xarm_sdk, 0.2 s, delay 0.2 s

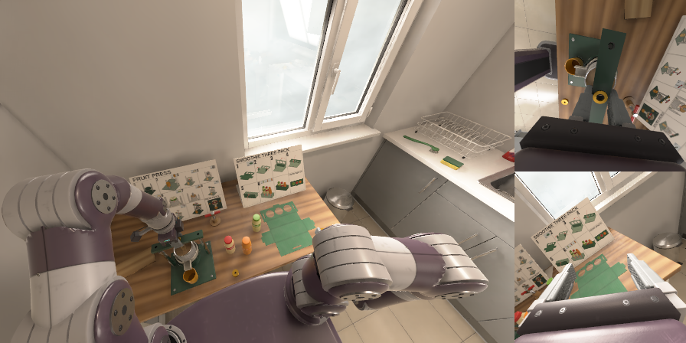R 210 -405 216, 92 -25 -29, -33 -90 -29, 94. L 390 167 214, 1 -1 -100, 100 -1 1, 30. Base. Camera 18 -28 876, 67 -24 -71, -34 -94 0
right.set_servo_cartesian([210.2, -404.9, 215.7, -134.9, -65.6, -62.7])
right.set_gripper_position(850)
left.set_servo_cartesian([389.8, 167.2, 214.1, 179.5, 0.4, 89.2])
left.set_gripper_position(270)
base.move(0.0, 0.0, 0.0)

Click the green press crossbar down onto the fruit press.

right.set_servo_cartesian([209.7, -404.9, 215.8, -134.9, -65.6, -62.7])
left.set_servo_cartesian([389.4, 166.9, 212.4, 179.5, 0.4, 89.1])
left.set_gripper_position(0)
